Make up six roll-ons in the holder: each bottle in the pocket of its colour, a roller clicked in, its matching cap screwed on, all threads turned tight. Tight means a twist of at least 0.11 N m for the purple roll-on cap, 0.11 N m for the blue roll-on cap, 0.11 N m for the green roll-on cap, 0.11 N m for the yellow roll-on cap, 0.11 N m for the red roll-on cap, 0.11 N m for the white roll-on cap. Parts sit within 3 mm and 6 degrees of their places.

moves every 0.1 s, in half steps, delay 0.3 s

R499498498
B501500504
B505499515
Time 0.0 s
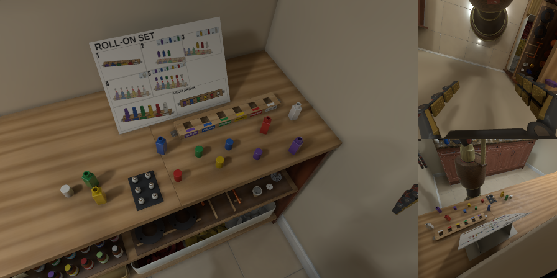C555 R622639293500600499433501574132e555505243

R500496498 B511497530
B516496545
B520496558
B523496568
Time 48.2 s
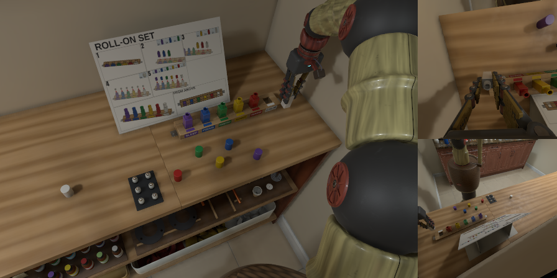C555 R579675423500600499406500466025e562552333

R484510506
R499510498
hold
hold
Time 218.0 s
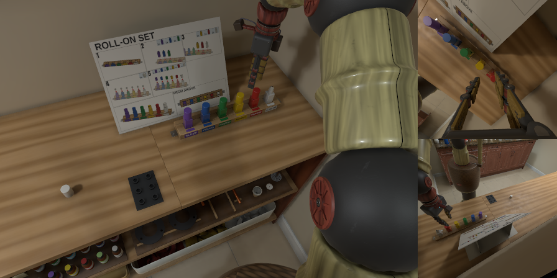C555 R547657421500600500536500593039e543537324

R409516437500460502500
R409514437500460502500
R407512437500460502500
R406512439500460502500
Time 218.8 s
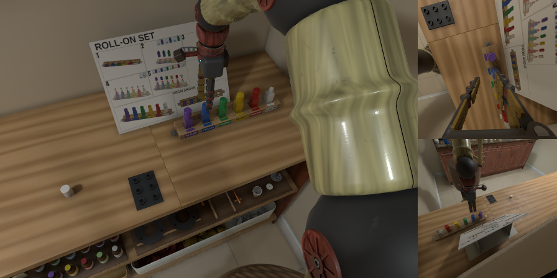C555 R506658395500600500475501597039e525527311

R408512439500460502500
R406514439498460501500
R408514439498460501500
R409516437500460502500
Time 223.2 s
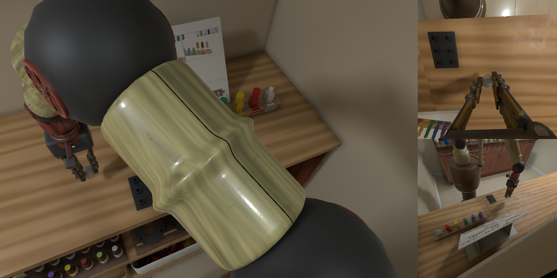C555 R429678347499600499410499456024e484536294

R599474556500460498500
R599474556500460498500
R599476556500460498500
R599476556502460499500
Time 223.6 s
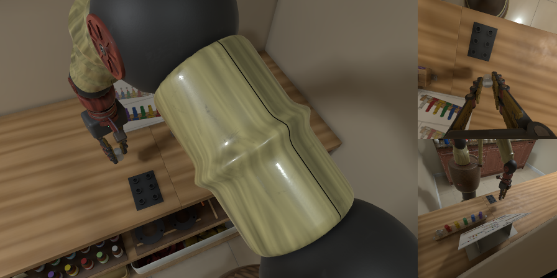C555 R448673359499600499426499433024e495531298

R597476556502460499500
R597476556502460499500
R599476556500460498500
R599478556500460498500
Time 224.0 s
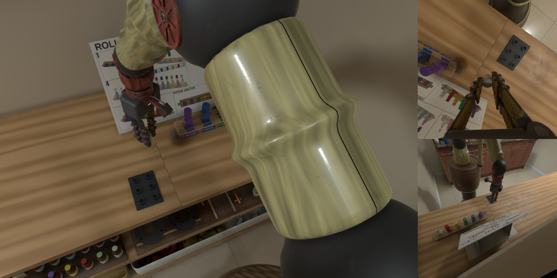C555 R466669370499600499446499416024e506528302

R599480558502462499500
R599480556502460499500
R599478556502460499500
R599478556502460499500
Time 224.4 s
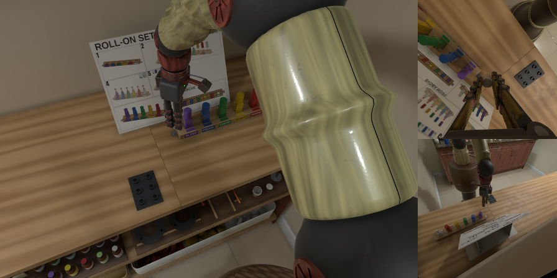C555 R489664383499600499475498403024e516527307

R599482556500460498500
R599482558500460498500
R599484558502460499500
R599482558502460500500
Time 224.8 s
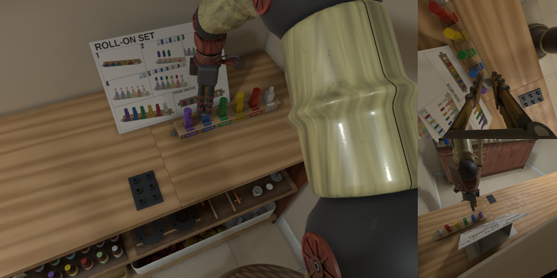C555 R510661396500600499504499400024e526528311

R600486554502460500500
R599486556502460499500
R599490556502460499500
R597492556502460499500
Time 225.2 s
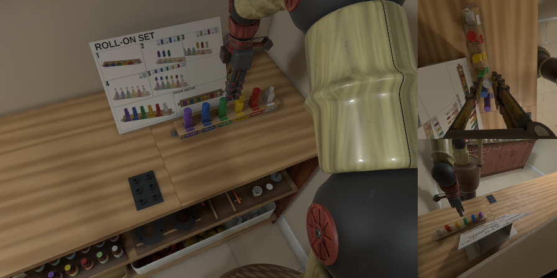C555 R527658407499600499529499404024e535532318

R599498556500460498500
R597504556502462499500
R585516549502466499500
R567524538502470499500
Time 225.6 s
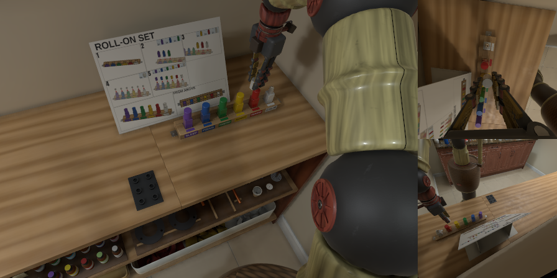C555 R548657419499600499555499416024e545538325

R539528518502478499500
R515522506502488500500
R503512497
hold
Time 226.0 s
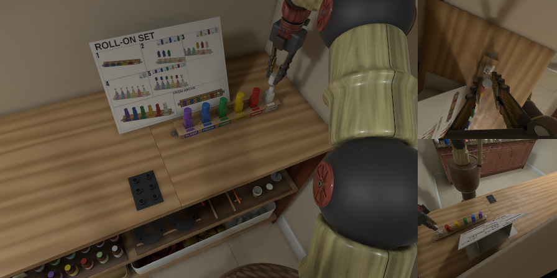C555 R566660429500600498574499433024e553548333

R501498496
hold
R500498498500498500500
hold
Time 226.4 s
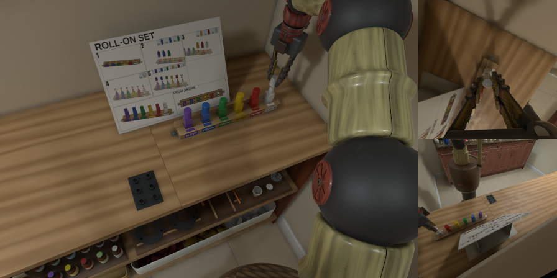C555 R568664430500600499578500437024e554551334

R501500496
R500508498
R500518498
R500526498
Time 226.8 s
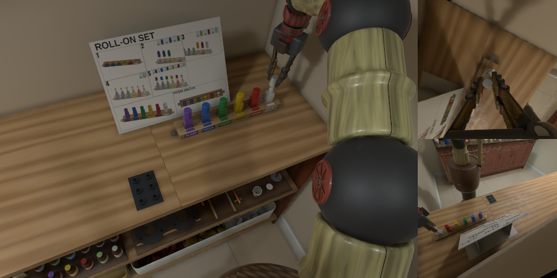C555 R568664431500600499578499437024e554551335

R501528496
R500522498
R501514496
R501510496
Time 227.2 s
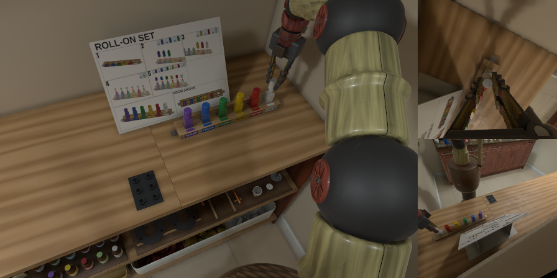C555 R567669431500600499578499437024e554554336

R501506496
hold
hold
R501504496500534500500
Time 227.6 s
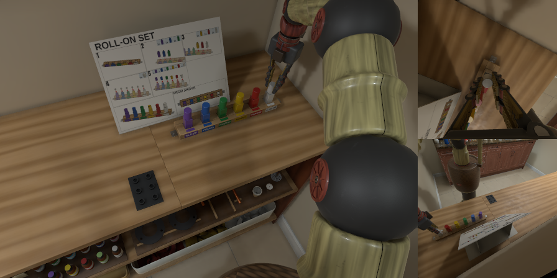C555 R567672431500600499578499437024e555555337

R501504496500570500500
R501504496502596500500
R501504496502608500500
R500504498500614500500
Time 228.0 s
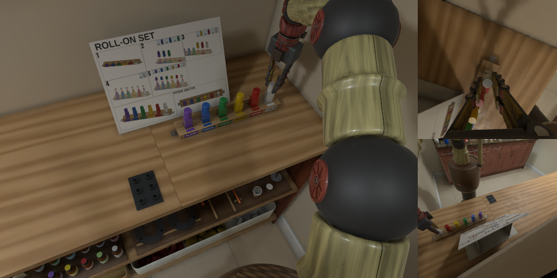C555 R567672431500600499573499432024e554556337

R502504499500616500500
R500504498500616500500
R501504496502616500500
R500504498502616500500
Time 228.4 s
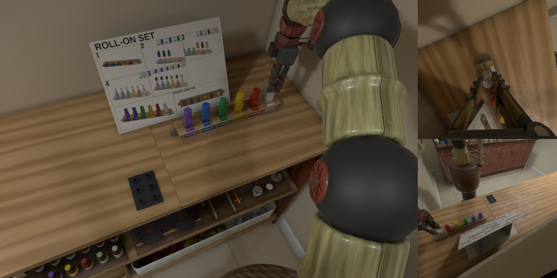C555 R567672431500600498498498400024e554556337

R502504499502616500500
R502502499500616500500
R502502499500614500500
R502502499500614498500
